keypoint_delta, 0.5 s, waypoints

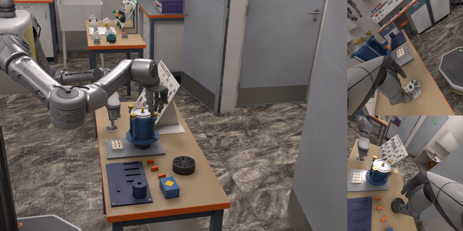R -50 655 1421, 0 100 0, 43 0 90, 28, tips 15 29 134, 26 73 135, 7 73 135, -11 43 71. L -289 912 1837, 0 100 0, -35 0 94, 29, tips 14 -20 134, 17 -82 136, 6 -47 80, -11 -43 71. Base. Camera 963, 2 43 90, 100 -4 0

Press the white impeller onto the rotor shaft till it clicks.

R500500500498500496502500504t500499501m500500500r500501500 L500524500502500495499500503t500499500i500500500m500500500r500500500 B500500500
